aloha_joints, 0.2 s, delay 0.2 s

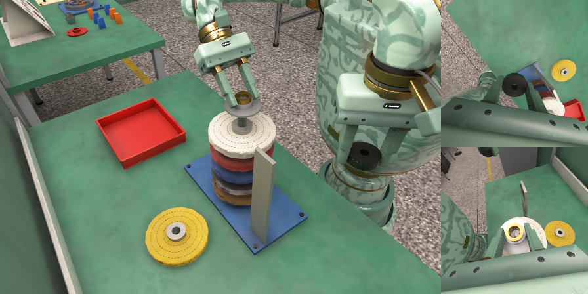R joints 92 43 -75 117 -88 69 -48, 414 -19 308, -10 73 -67, 99 14 1, 41. L joints 155 55 -122 131 155 -102 155, 342 234 346, -1 0 -100, 85 -52 -1, 45. Torso joints 293. Base. Camera 642 450 675, -25 -67 -70, -92 38 -4
[2.712, 0.968, -2.134, 2.286, 2.710, -1.786, 2.711, 0.41, 1.610, 0.747, -1.303, 2.035, -1.529, 1.201, -0.837, 0.37, 0.293, 0.000, 0.000, 0.000]

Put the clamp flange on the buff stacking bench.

[2.713, 0.967, -2.133, 2.286, 2.712, -1.786, 2.712, 0.32, 1.634, 0.891, -1.228, 2.155, -1.438, 1.283, -0.893, 0.28, 0.293, 0.000, 0.000, 0.000]
